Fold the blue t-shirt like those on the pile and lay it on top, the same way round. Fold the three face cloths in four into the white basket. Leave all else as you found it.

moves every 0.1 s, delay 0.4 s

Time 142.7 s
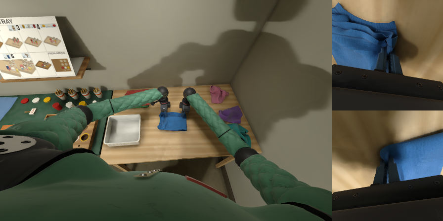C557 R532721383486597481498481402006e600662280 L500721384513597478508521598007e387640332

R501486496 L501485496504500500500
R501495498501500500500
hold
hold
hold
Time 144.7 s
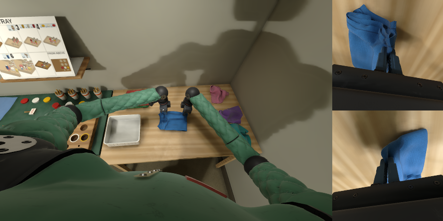C557 R533704375486599496496495400005e609663271 L500704376514599494506505600006e377636329

R496468500505500500500 L496469499505499500500
R495466502506501500500 L495467501505499500500
R494470503505501500500 L495469502505499500500
R493475505505500500500 L494474504505499500500
R490481508505499500500 L490480506505498500500
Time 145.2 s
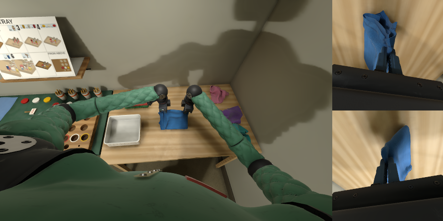C557 R532689372487599504495504400005e612663270 L499690373514599503504497600006e372632329

R487486510504499500500 L488486508504498500500
R484489512504499500500 L485489510504498500500
R482490515504499500500 L482489513504498500500
R479490518504499500500 L479490516504498500500
R477491519504499500500e478498521 L476491518504498500500
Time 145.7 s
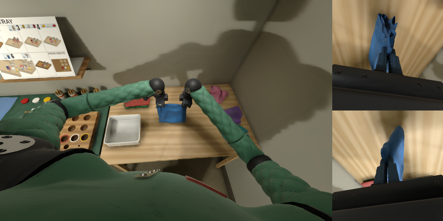C557 R526677376487598513495512401005e610661275 L494678377514598512501488599006e366626330

R475492521504499500500 L475492519503498500500
R475493521504499500500 L474493520503498500500
R475494522504499501500 L474493520504498500500
R475495522504499501500 L474494520504498500500
R476496520504499500500 L475497518504498501500
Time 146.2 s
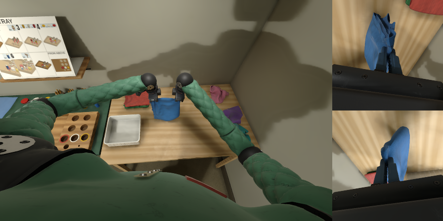C557 R514673386487597519497519402005e600660285 L482673386514597519497481598006e358619327

R476496519504499500500 L476497518504498501500
R477497518504499500500 L477497517503498500500e490488497
R478499517 L477498517503498500500
R478498517503499500500 L477498516503499500500
R477498517 L476498516503499500500
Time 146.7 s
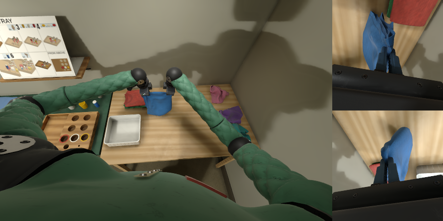C557 R500671399486596525499525403005e590656296 L468671397513596526494475597006e350613323

R476498516503500501500 L477498515503498500500
R477498517503500501500 L476499515502498501500
R478498516503499500500 L477498515502499501500
R477498517503499500500 L477497516503499500500
R477498517503499500500 L477498517503498500500
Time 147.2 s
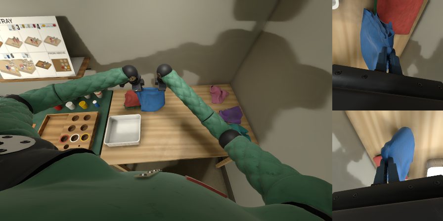C557 R487671409485595529500530404005e579653303 L454671407512594531491470595006e343606320

R477497517503499500500 L478498516
R478498517503500501500 L478498517503499500500
R479498518503500501500 L478498517503499501500
R479497519503499500500 L478498518503498501500
R480498519503499500500 L480497518503498500500
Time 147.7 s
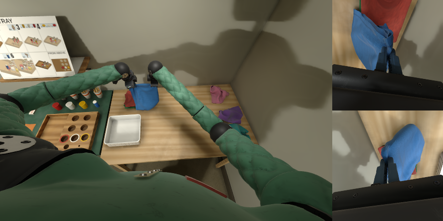C557 R475671419485593533502534406005e568648311 L442672417511593534489467594006e340602317

R480499520503500501500 L480499519503499500500
R482500520503500501500 L481500520503499501500
R483501519503500500500 L483501520503499501500
R486501518503500500500 L486501517503499500500
R490500514503500500500 L490501513
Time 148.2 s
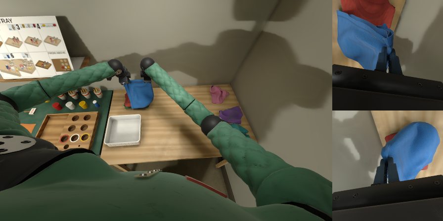C557 R463672430484591537502538407005e557641317 L430672427510591539487462592006e338599316

R494500508 L493500508502500500500
R498499503 L497498503
R500497500 L500498500501500501490
L501498499
L501498499500499500500
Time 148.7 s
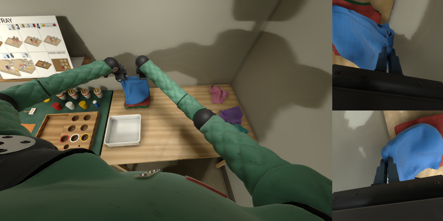C557 R456674439484590541502541409005e549636321 L423674436510590543486458590006e339600316

hold
L500498498500500500500
L500498498
hold
hold
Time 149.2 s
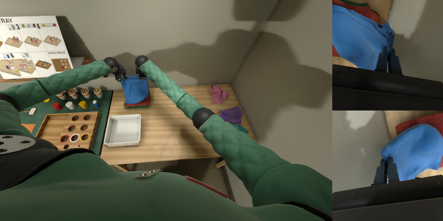C557 R456673440484590541502542409005e548636321 L423674437509590543486458590005e339600317

hold
L501498499
R502498499 L502498500
hold
hold
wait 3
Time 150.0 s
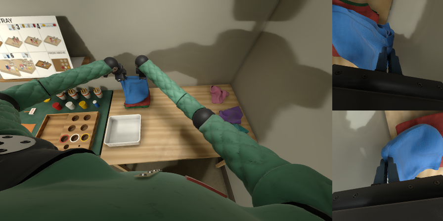C557 R456673440484590541502542409005e548636321 L423674437509590543486458590005e339600317

hold
R501490497 L501490496
R502482495 L502482494
R503473492 L503474492
R506470490 L505470491
R507471488 L507471489500501500500
R509478487500501500500 L509477487
R512486486 L512485487
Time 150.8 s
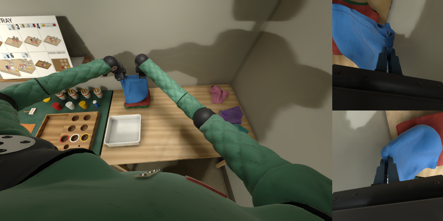C557 R456669439484590541502542409005e550635322 L423669435509590543486458590005e337597316

R516492486 L516491487499501500500
R522494486499500500500 L522494487e508505509
R526494486 L526494486499501500500
R530495485499501500500e516509493 L530494485
R534496484499501500500 L534495484499501500500
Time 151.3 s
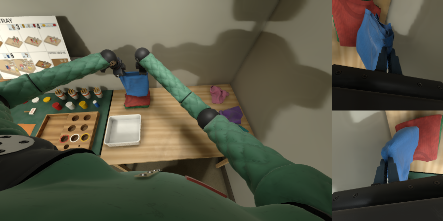C557 R461657432484590541501542409005e557638321 L428658430509590543487458590005e336594316

R535496484499500500500 L535496485
R536496483499501500500 L536496484499500500500
R537497482499501500500 L537497483499500500500
R535497482 L536496483499501500500
R534497481499500499500 L534497481
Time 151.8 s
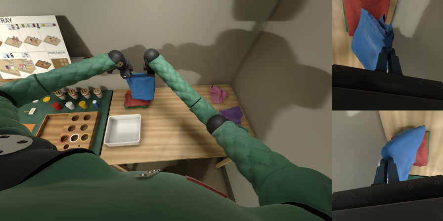C557 R477655425485591540500540408005e571644315 L443655422510591541489460591005e341599321

R531497480498501499500 L531498480499501500500
R527497479 L527498479
R523499478 L523498479499501500500
R520499476499500500500 L521498477
R518499475 L519499475499500500500
